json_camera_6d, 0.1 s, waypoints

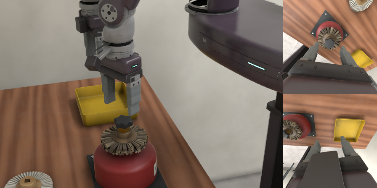R -120 -102 1130, 3 89 46, -49 -39 78, 70. L -46 21 962, 2 89 46, -71 -31 63, 70. Base. Camera 674, -2 -89 -46
{"right": {"position": [-0.120, -0.102, 1.130], "rotation": [-0.872, 0.247, -0.423, -0.489, -0.391, 0.780], "gripper": 0.070}, "left": {"position": [-0.046, 0.021, 0.962], "rotation": [-0.705, 0.340, -0.623, -0.709, -0.314, 0.632], "gripper": 0.070}, "base": [0.000, 0.000, 0.000]}

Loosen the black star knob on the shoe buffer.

{"right": {"position": [-0.120, -0.102, 1.130], "rotation": [-0.872, 0.243, -0.424, -0.488, -0.396, 0.778], "gripper": 0.070}, "left": {"position": [-0.042, 0.064, 0.987], "rotation": [-0.699, 0.348, -0.625, -0.714, -0.311, 0.627], "gripper": 0.060}, "base": [0.000, 0.000, 0.000]}
